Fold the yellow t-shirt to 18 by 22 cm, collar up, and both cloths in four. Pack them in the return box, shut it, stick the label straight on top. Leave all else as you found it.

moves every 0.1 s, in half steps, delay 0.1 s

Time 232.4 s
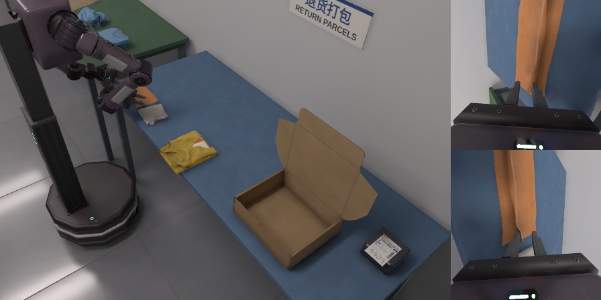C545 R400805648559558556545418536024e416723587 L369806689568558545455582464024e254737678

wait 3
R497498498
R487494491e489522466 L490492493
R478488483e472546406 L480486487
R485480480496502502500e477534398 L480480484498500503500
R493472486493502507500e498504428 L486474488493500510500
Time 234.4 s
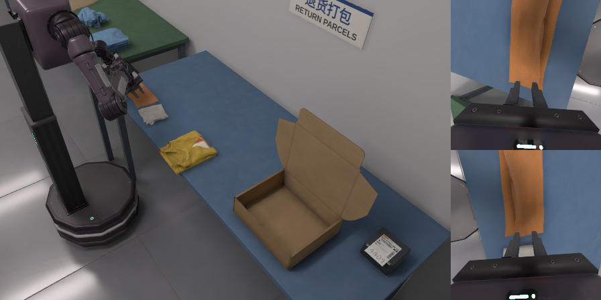C545 R397797649527591531572459557024e392736543 L368797687536591520429541443024e258740671

R505502503480500523500 L504502501482500524500
R505504503482500524500 L507502500480500523500
R504502505483500522500 L506502499481500521500
R501500506485500519500e441506598 L506502499485500519500
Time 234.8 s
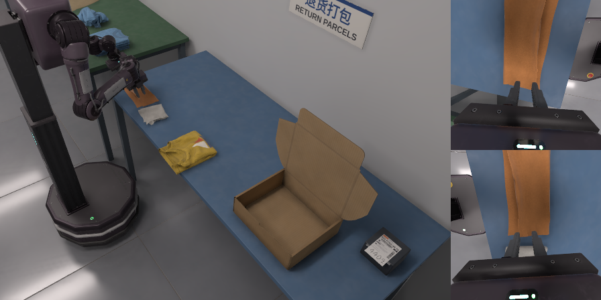C545 R398798649510598517577481561024e360748559 L369797687519598506423519439024e273747654

R501498506489500512500 L504500501490500515500
R499498504493500507500 L503498499493500510500
R499498502495500504500 L499498497
R498498499
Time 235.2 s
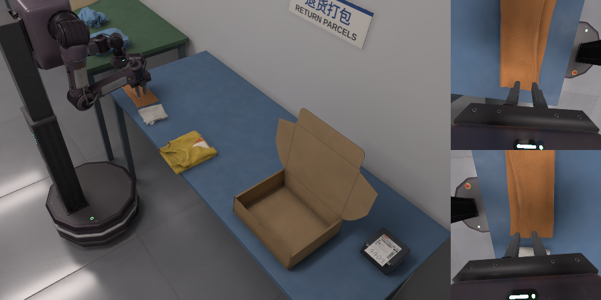C545 R398798650499600508578496562024e351749575 L370798688508600497422504438024e284748651

hold
L500498500500500500500
R500498500
hold
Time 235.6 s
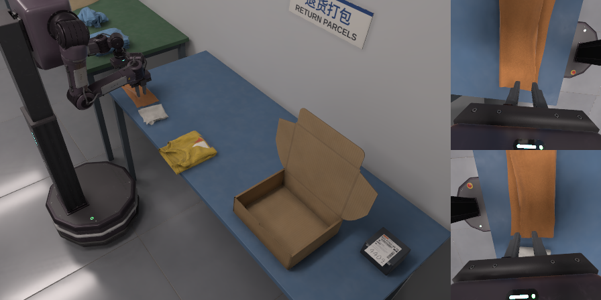C545 R398798650498600507578497562024e351748576 L370798687507600497422504438024e284748651

L499500497
R498500499500500500536 L496502495500500500536
R498504496497500501500 L492506494498500503500
R496512492495500504500 L487512494498500506500
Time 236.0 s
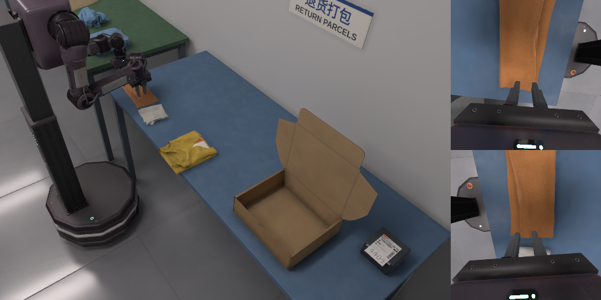C545 R398798650498600507578497562024e351748576 L370798687507600497422503438024e284748651

R496518492494500506500 L485518490497500508500
R496524492491500506500 L482524488496500509500
R496528492491500506500 L483528489497500512500
R494530494492500504500 L488530492496500509500
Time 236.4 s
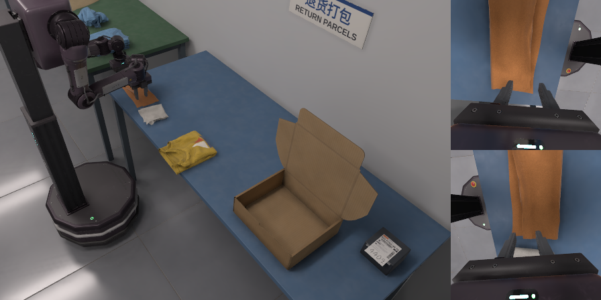C545 R397802649495600502578503562048e352749578 L367802685501600494422497438060e284748651

R496528495496500502500 L495530497
R498522496 L497524498
R497516498 L498516499
R498510499 L498510499
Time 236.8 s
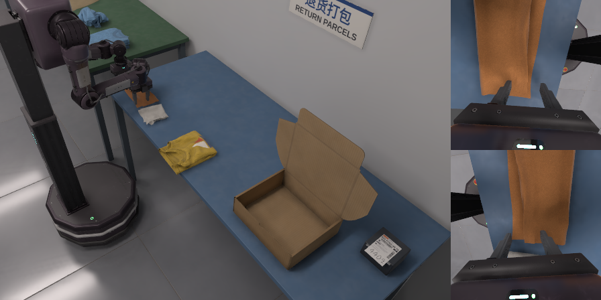C545 R397808648492600498578507562060e355749577 L365809685497600492422493438060e285749652

L498504499
hold
hold
R497498498 L497498498
R494498494 L493498496
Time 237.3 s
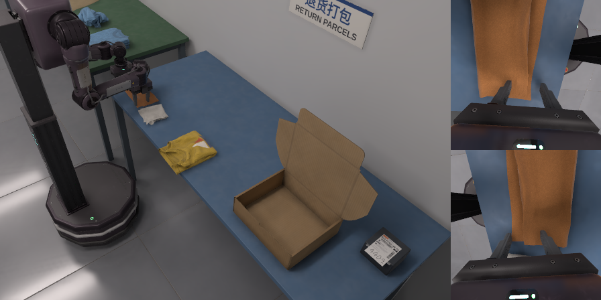C545 R397810648492600499578507562060e356749576 L365810685497600493422493438060e285749652

R491500492 L493498493
R490500491 L491498492502500501500
R488498492 L488498492
R488498492500498500500 L487498491
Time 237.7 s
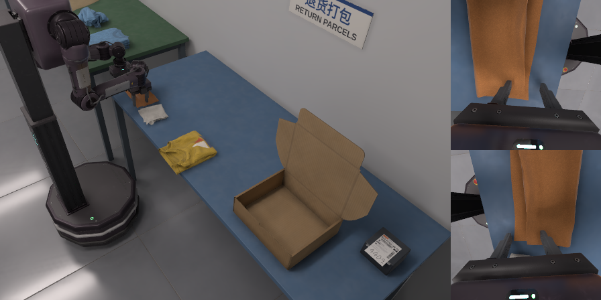C545 R395810647492600499578507562060e355749575 L364810683497600493422493438060e283748652

R488496489 L490496491
R488494489 L490492491
R490490491 L490488491
R490490491 L488488489
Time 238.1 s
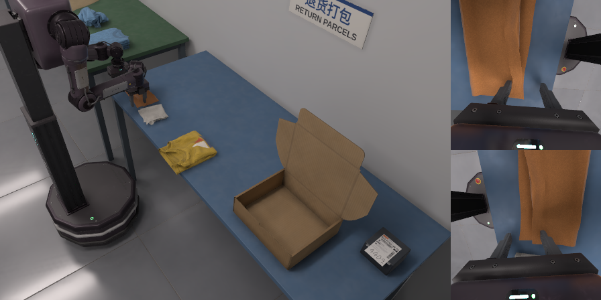C545 R393809645492600498578507562060e353749573 L362809682496600493422493438060e280748651

R487492491 L487490491
R487492491 L487494491
R488496489 L488496489
R488498489 L488498489
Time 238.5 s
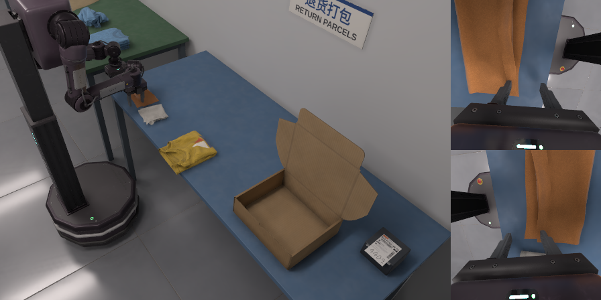C545 R390807643492600498578507562060e350748572 L359807680496600493422493438060e277747650

R486500488 L486502488
R486502488 L488504489
R488506489 L488504489
R490508491 L488506489
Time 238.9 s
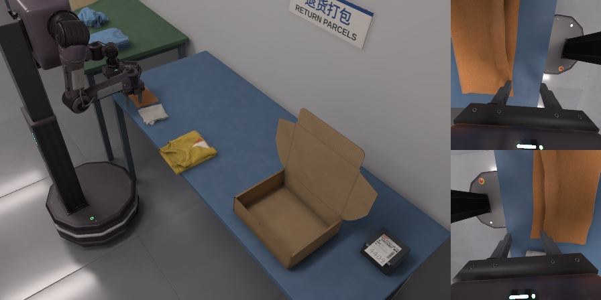C545 R387807641492600498578507563060e348748569 L357808678496600493422493438060e274746649

R491508492 L490508493
R490506493 L492506494
R492504494 L492504494
R493502496 L493502496
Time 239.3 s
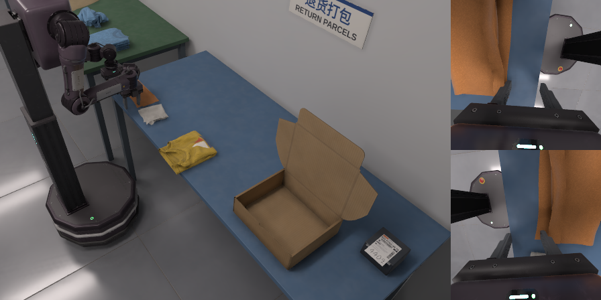C545 R386809639492600498578507562060e348748566 L355809676496600493422493438060e272746649

hold
hold
hold
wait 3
Re497500491
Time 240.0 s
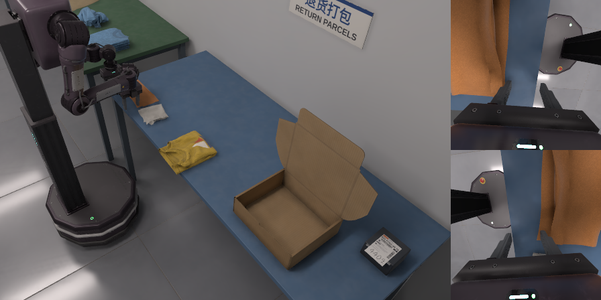C545 R385810639492600498578507563060e348748565 L354810676496600493422493438060e271746648

hold
Re500498486
hold
R499496497e500498486 L499496497
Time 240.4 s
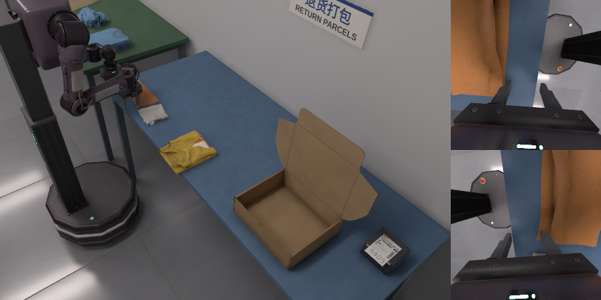C545 R385810639492600498578507563060e348748563 L354810676496600493422493438060e271746648

R501486498504500498500 L500488500501502496500
R504476501507502497500 L503476502501502491500
R508468506509502497500 L508466506502500489500
R513462513511500495500 L515462510502500489500
